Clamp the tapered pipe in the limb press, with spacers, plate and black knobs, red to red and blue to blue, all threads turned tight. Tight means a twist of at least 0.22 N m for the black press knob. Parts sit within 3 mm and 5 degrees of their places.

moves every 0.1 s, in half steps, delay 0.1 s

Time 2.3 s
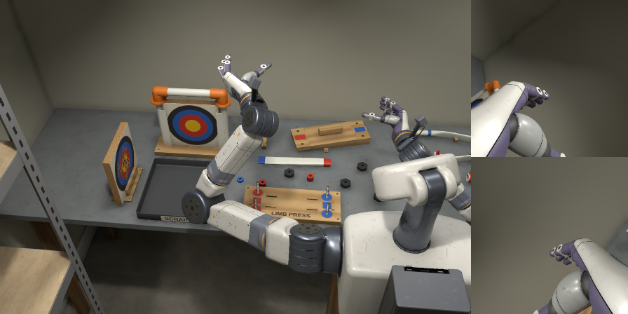C544 R602744553426496567566512574096t515488623i521606624m504606625r487607622l472604602e678797477 L503688537536491593593500464096t515512623i521394624m504394625r487393622l472396602e469765476

hold
R500496500 L500496500
R500486500e500486500 L500486500e500486500
R500472500e500472500 L500472500e500472498
R500460500e500462500 L500460498e500462500
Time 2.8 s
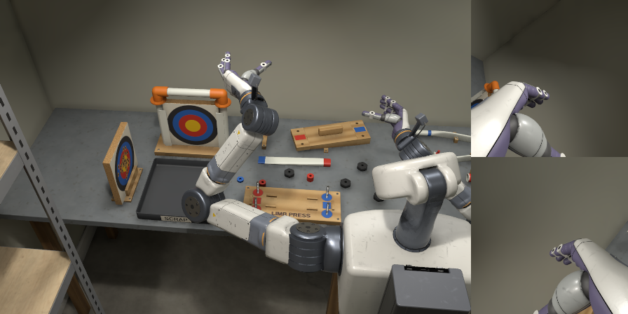C544 R602743553426496567566512574096t515488623i521606624m504606625r487607622l472604602e678796477 L503687537536491593593500464096t515512623i521394624m504394625r487393622l472396602e469763477

R500452500e499456504 L500452498e503454506
R500450500e499456504 L500452500e503452506
R500458500e498458502 L500458502e500456502
R500462500e500462500 L500462502e500460500
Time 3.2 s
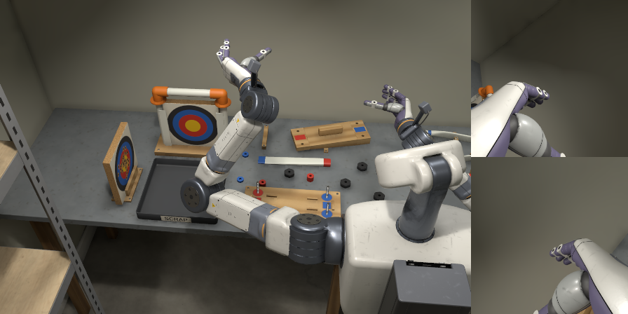C544 R602732553426496567566512574096t515488623i521606624m504606625r487607622l472604602e677787478 L503676537536491593593500464096t515512623i521394624m504394625r487393622l472396602e470754477

R500464500e500462498 L500462500e500462500
R500462500e500462498 L500462498e500462500
R500462500e500462500 L500462500e500462500
R500460500e500460500 L500462500e500460500
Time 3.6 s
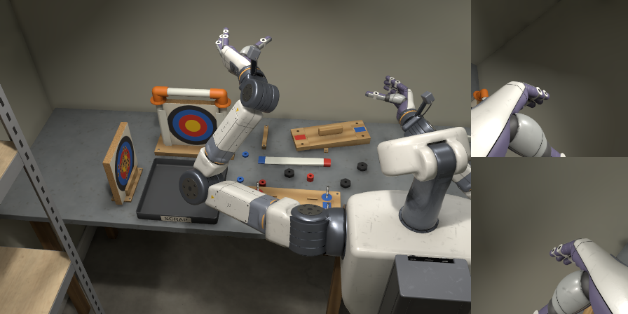C544 R602723553426496567566512574096t515488623i521606624m504606625r487607622l472604602e677778478 L503667537536491593593500464096t515512623i521394624m504394625r487393622l472396602e470745477

R500460500e500460500 L500460500e500460500
R500462500e500460500 L500460500e500460500
R500464498e500462498 L500464500e500462498
R500464500e502462498 L500464500e500462498
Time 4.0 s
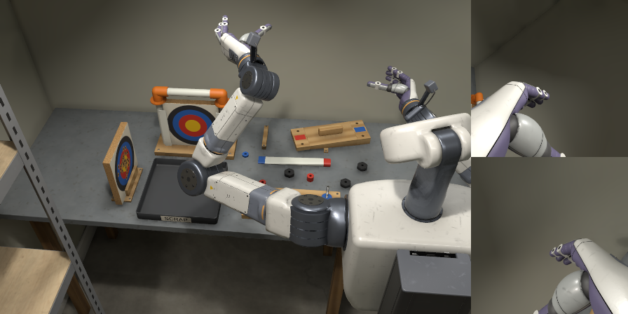C544 R602715553426496567566512574096t515488623i521606624m504606625r487607622l472604602e677769478 L503659537536491593593500464096t515512623i521394624m504394625r487393622l472396602e470737477

R500468500e501464496 L500466500e497464496
R500478500e503472493 L500478500e497476492
hold
L500498500
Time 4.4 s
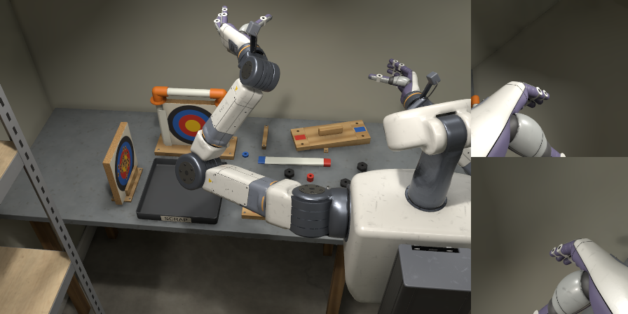C544 R602709552426496567566512574096t515488623i521606624m504606625r487607622l472604602e678762477 L503653537536491593593500464096t515512623i521394624m504394625r487393622l472396602e469730476

hold
hold
hold
B500500501
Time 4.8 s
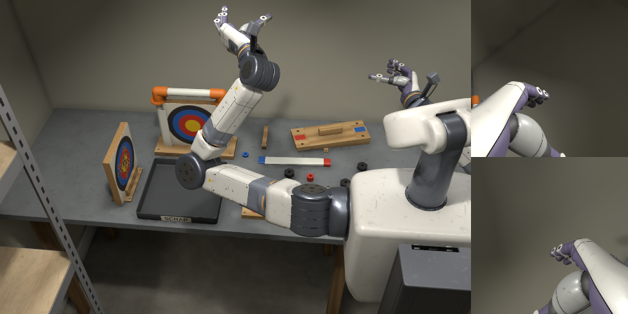C544 R602709553426496567566512574096t515488623i521606624m504606625r487607622l472604602e678762477 L503653537536491593593500464096t515512623i521394624m504394625r487393622l472396602e469729476

B500500507
B500500517
B500500528
B500500539
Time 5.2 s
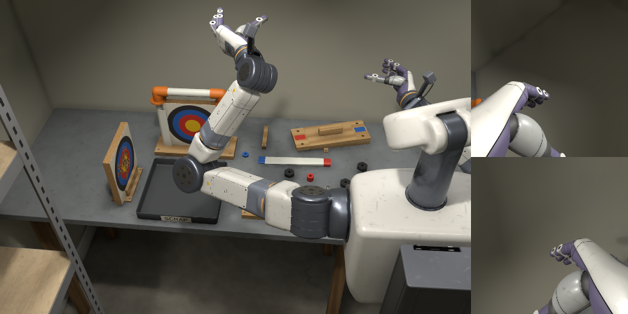C544 R597709553424496565564512576096t515488623i521606624m504606625r487607622l472604602e676762479 L499653534533491594594500467096t515512623i521394624m504394625r487393622l472396602e467729473

B500500549
B500500558
B500500565
B500500570
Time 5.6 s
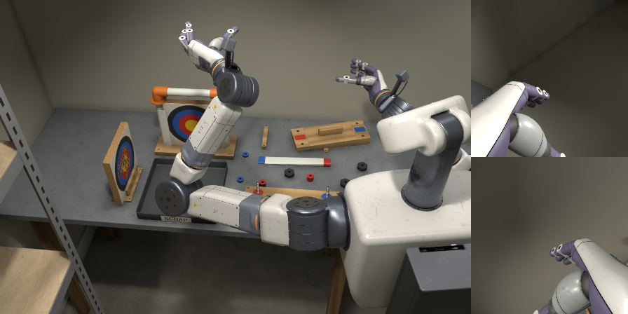C544 R572709552414496552551512585096t515488623i521606624m504606625r487607622l472604602e664762490 L479653518517491598598500482096t515512623i521394624m504394625r487393622l472396602e458729455

B500500573
B500500576
B500500576
B500500576
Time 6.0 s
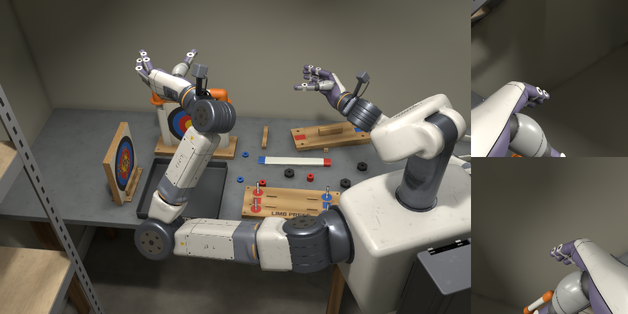C544 R538709544405496531530512595096t515488623i521606624m504606625r487607622l472604602e642762505 L455653489495491599600500505096t515512623i521394624m504394625r487393622l472396602e450729424

B500500572
B500500568
B500500562
B500500555
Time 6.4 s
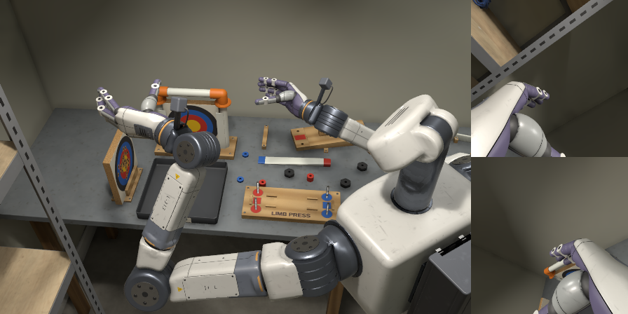C544 R509709530401496509509512599096t515488623i521606624m504606625r487607622l472604602e618762514 L439653458473491596596500527096t515512623i521394624m504394625r487393622l472396602e449729393

B500500546
B500500536
B500500525
B500500513
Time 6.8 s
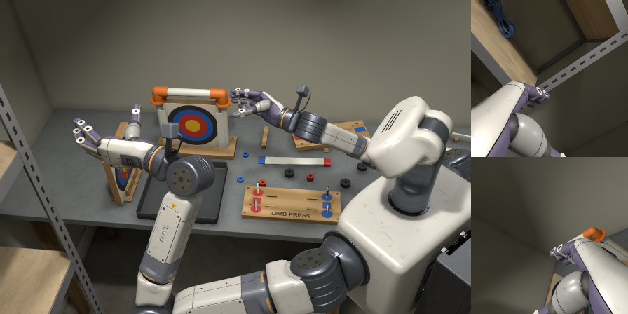C544 R493709518400496496496512599096t515488623i521606624m504606625r487607622l472604602e601762517 L433653437461491592592500539096t515512623i521394624m504394625r487393622l472396602e451729372

hold
hold
hold
hold
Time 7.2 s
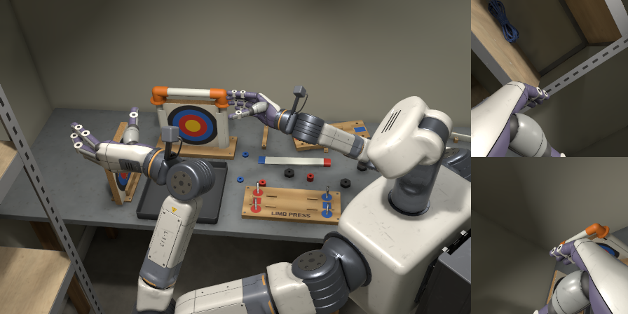C544 R491709517400496495494512599096t515488623i521606624m504606625r487607622l472604602e599762517 L433653436460491591591500540096t515512623i521394624m504394625r487393622l472396602e452729369

hold
Rm500499500
Ri498500500m500488501r500494501l500499500
Ri496500500m500457488r500467498l502482507
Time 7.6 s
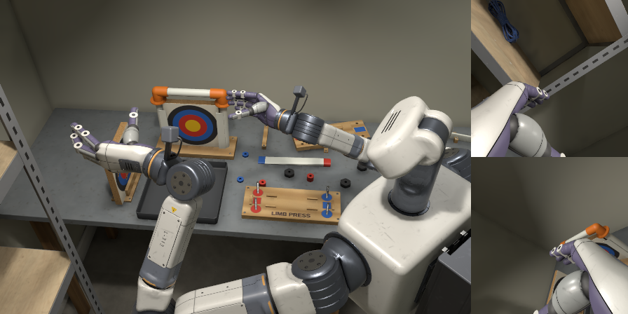C544 R491709517400496495494512599096t515488623i521606624m504606625r487607622l472604602e599762517 L433653436460491591591500541096t515512623i521394624m504394625r487393622l472396602e452729369

Ri495500500m502442464r502438474l505451500
Rm502455454r502444453l507437475
Ri498500500m502479464r503468451l505454453
Rr502492471l503482460
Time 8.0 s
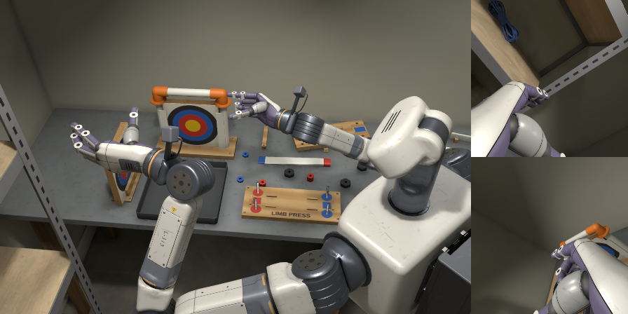C544 R491709517400496495494512599073t515488623i516604624m506546587r490543588l477545593e599762517 L433653436460491591591500541096t515512623i521394624m504394625r487393622l472396602e452729369

Rm500498493r500499490l500499479
Rm500499496l501500496
R509510503500502498500t500510501i499490501r500501496l501501497
R526532510503504491500t500512501i499489501
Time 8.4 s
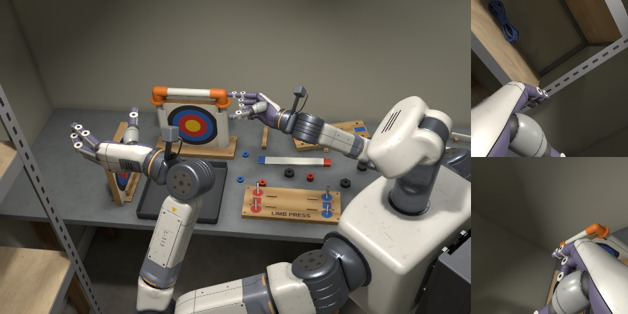C544 R492709517400496495495512599071t515488623i516605624m506543575r490540570l479538562e599762517 L433653436460491591591500541096t515512623i521394624m504394625r487393622l472396602e452729369

R541552516504506485500t500514501i500487501l500501498
R554568522503506479500t500512500i500487500r500500499e570512507
R560576523502508477500t500513500i500487500e578508508
R560578523502508477500t500513500i500488500e580508503
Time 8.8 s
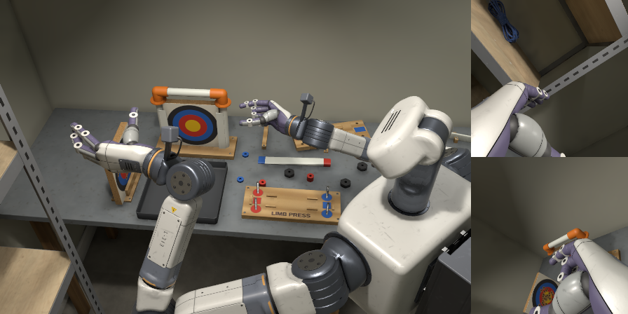C544 R501722521400508500501510599046t515505624i515587625m506543575r490540566l479539560e609764518 L433653436460491591591500540096t515512623i521394624m504394625r487393622l472396602e452729369

R558578523502508477500t500504500i500497500e577508498
R558580523500510478500t500514499i501486499m500500498r500500498l500500498e576506496
R560580523500510478500t500503500i500497500m500501500r500500499l500500499e574502494
R560578523500508478500e572500492
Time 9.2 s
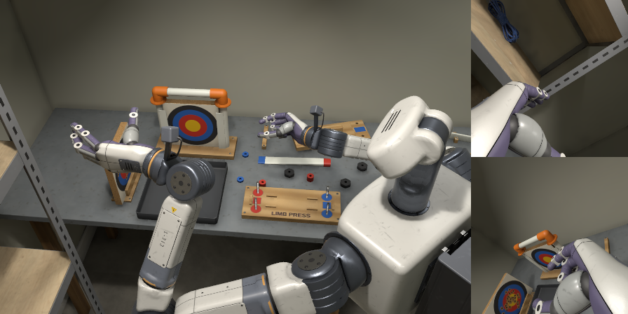C544 R515740526403525507509508599027t515517624i515575625m506543574r490540566l479539559e626766518 L433653436460491591591500540096t515512623i521394624m504394625r487393622l472396602e452729369

R558576523501510480500t500498500m500500501r500500501l500500501e569496491
R559578525500510478500
R559578525500510478500
R558578523498510478500
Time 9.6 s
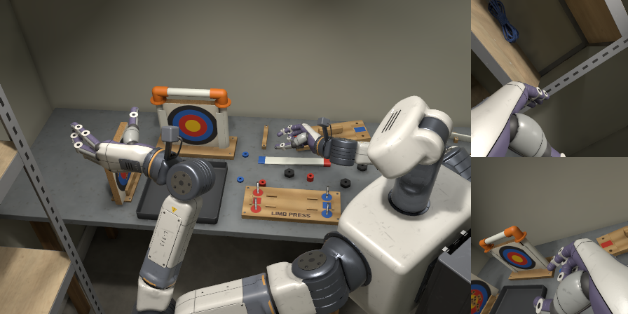C544 R528758532409540514517505598028t515517624i515577625m506543575r490540566l478539559e642765516 L433653436460491591591500540096t515512623i521394624m504394625r487393622l472396602e452729369

R556576521499510480500e551488490
R556574523499510480500
R554576524497510480500
R552574522497510480500
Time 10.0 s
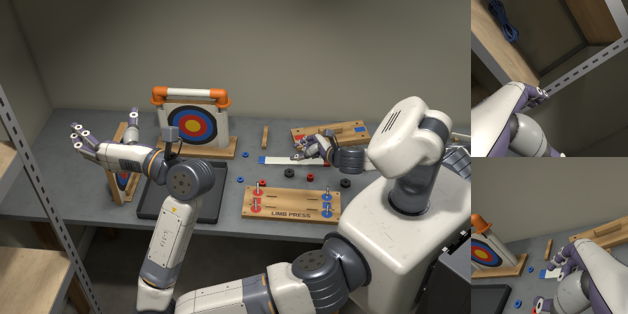C544 R541775537418554520525503597028t515517624i515577625m506543575r490540566l478539560e654763513 L433653436460491591591500541096t515512623i521394624m504394625r487393622l472396602e452729369

R550572520497508482500e531488491
R548570519497508482500e527488492
R546566519497510484500e521492493
R543566517497508484500
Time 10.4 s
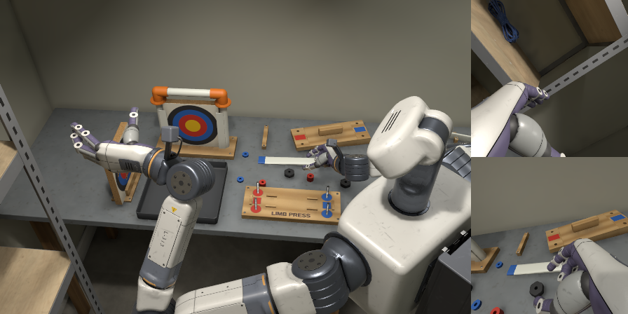C544 R552791542427564523532501595028t515517624i515577625m506543575r490540566l478539560e661761511 L433653436460491591591500540096t515512623i521394624m504394625r487393622l472396602e452729369

R537560514498506486500
R524546510497506492500
R513530506497504496500
R504514501
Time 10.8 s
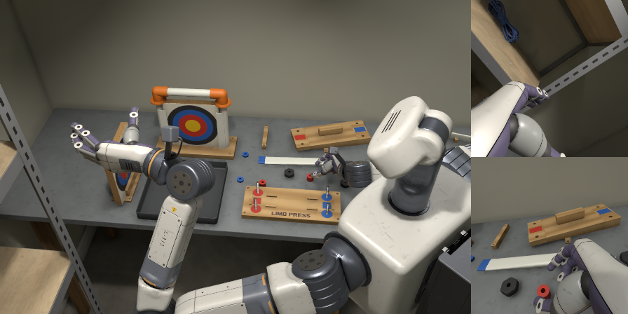C544 R559803545433570526536500593028t515517624i515577625m506543575r490540566l478539560e664761509 L433653436460491591591500541096t515512623i521394624m504394625r487393622l472396602e452729369

R502504500500500498500
hold
hold
R492514501t500505500i500495500
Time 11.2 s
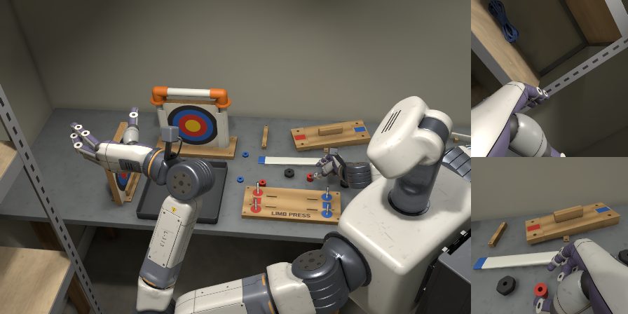C544 R560804545434571525536500593028t515517624i515577625m506543575r490540566l478539560e664761508 L433653436460491591591500541096t515512623i521394624m504394625r487393622l472396602e452729369

R486530504
R485536505i500495500
R486534504t500504500i500495500
R490526504i500495500
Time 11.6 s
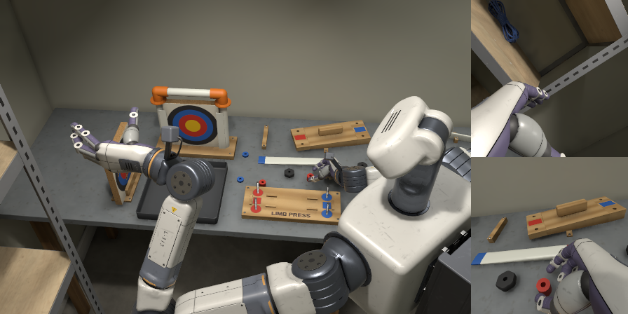C544 R557810546434571525536500593021t515522624i515572625m506543574r490540566l478539560e661764507 L433653436460491591591500541096t515512623i521394624m504394625r487393622l472396602e452729369

R494516503t500503500i500495500
R496508501t500503500i500495500
Rt500503500i500495500
Rt500504500i500495500
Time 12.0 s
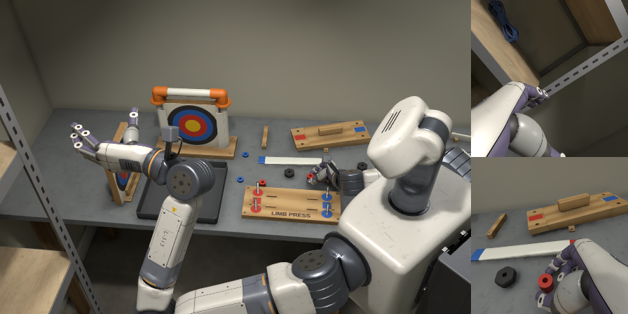C544 R556813546434571525536500593015t515525624i516566626m506543574r490540566l478539560e659767506 L433653436460491591591500541096t515512623i521394624m504394625r487393622l472396602e452729369

Ri500495500
Rt499504500i500494500
R500496500t500503499i500496498m500500499
R498486498t500507498i501492497m500500497r500500498l501500498e499492508
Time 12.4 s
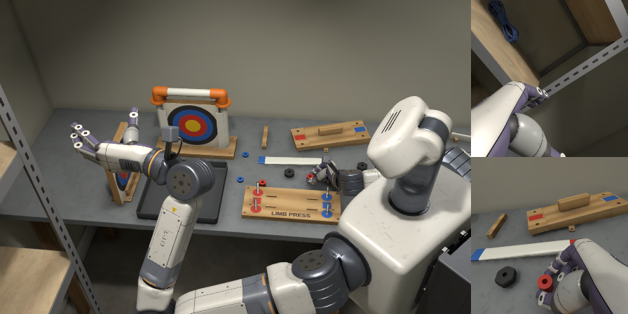C544 R556813546434571525536500593011t515527625i515563626m506543574r490540566l478539560e659767506 L433653436460491591591500541096t515512623i521394624m504394625r487393622l472396602e452729369

R493472495t501512497i501489496r500500497e498492511
R479460485i501490497m500500497l501501497e485500508
R465454473m500500497r500500497e471512507
R450458464m500500497r500500497l501500497e454524503
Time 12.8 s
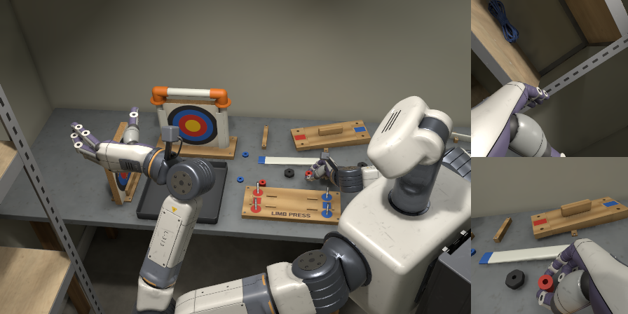C544 R553806544434571526536500593010t515528624i515562625m506543571r490540564l479540557e658766508 L433653436460491591591500541096t515512623i521394624m504394625r487393622l472396602e452729369

R438464455i502490497m500500497r500500497l500500498e439534500
R429468449e422540496
R424474445m500500497r500500497l500500498e414540492
R420476442e405538487
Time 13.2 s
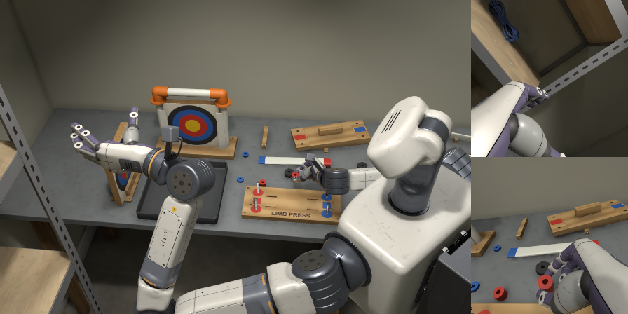C544 R539799533434571525536500593010t515528624i516562625m506544568r490540560l479540555e645773508 L433653436460491591591500541096t515512623i521394624m504394625r487393622l472396602e452729369

R417478440m500500497r500501497l500501498e402532483
R417480440e402526481
R422480444i501490497m500500497l500501498e405520479
R426484445t502511497m500501498r499501499l500501499e411516476
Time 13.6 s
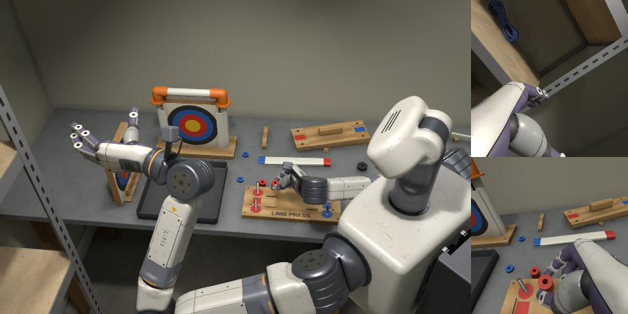C544 R521794520434571526536500593010t515528624i516562625m506544565r490541558l478541552e624780504 L433653436459491591591500541096t515512623i521394624m504394625r487393622l472396602e452729369

R433490450e421510474
R450502464e444506479
R468510475t501511497r500501499l500501499
R486508488
